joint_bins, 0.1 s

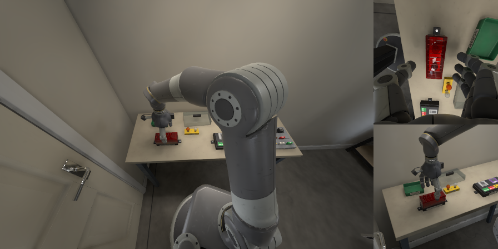R joints -42 25 15 101 -25 65 21, 371 439 116, -1 -1 -100, 93 37 -1, 97, tips 0 -62 177, 30 58 178, 0 58 178, -30 58 178. Torso joints 687. Base. Camera 12 181 729, 58 20 -79, 32 -95 0

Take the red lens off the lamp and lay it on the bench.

128 128 128 128 128 128 128 167 128 128 128 128 128 128 128 128 128 128 128 128 128 128 128 128
